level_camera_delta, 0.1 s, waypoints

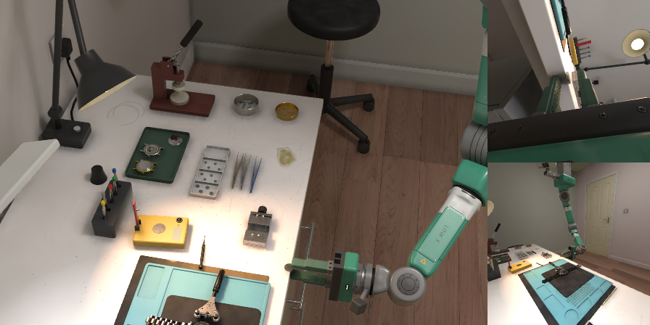R 120 1227 963, -98 0 20, 0 -100 0, 27. Base. Camera 1230, 1 69 72, 100 -1 0

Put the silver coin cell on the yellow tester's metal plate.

R501500500500500500473 B500500500
